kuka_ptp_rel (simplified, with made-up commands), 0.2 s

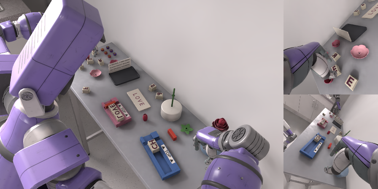R joints 116 74 -74 95 122 -83 -59, 459 -305 1012, 0 1 -100, 15 99 0, 24, tips 15 20 124, 15 75 125, 6 43 74, -10 40 66. L joints 96 96 -73 99 106 -48 -23, 453 465 928, 0 0 -100, -93 36 0, 21, tips 15 -22 125, 15 -72 126, 6 -43 75, -10 -40 66. Torso joints 385. Base. Camera 48 -531 1718, 42 56 -72, 81 -59 1

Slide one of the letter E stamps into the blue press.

R: PTP_REL {A1 0.03, A2 0.00, A3 0.00, A4 -0.18, A5 -0.01, A6 -0.16, A7 0.23}
R: GRIP(24.2)
L: GRIP(20.4)
